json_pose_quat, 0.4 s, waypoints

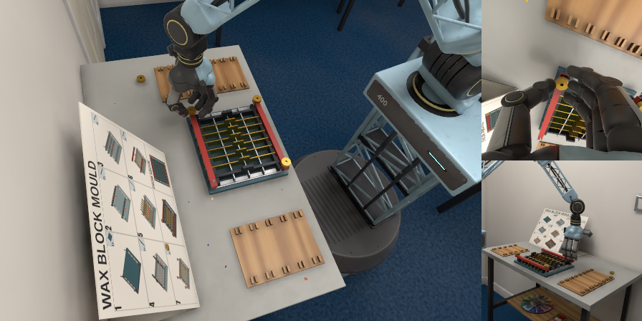R 609 -318 876, 0 0 -100, -99 -11 0, 21, tips 0 -23 176, 30 16 177, 0 22 179, -30 15 177. Camera 836 243 1610, -32 -40 -86, -88 46 11
{"arm": {"position": [0.609, -0.318, 0.876], "rotation": [0.002, -0.745, 0.667, -0.002], "gripper": 0.021, "thumb": [0.000, -0.023, 0.176], "index": [0.030, 0.016, 0.177], "middle": [0.000, 0.022, 0.179], "ring": [-0.030, 0.015, 0.177]}}

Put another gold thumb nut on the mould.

{"arm": {"position": [0.609, -0.316, 0.875], "rotation": [0.001, -0.782, 0.624, -0.002], "gripper": 0.024, "thumb": [0.000, -0.024, 0.176], "index": [0.030, 0.018, 0.177], "middle": [0.000, 0.023, 0.179], "ring": [-0.030, 0.017, 0.177]}}
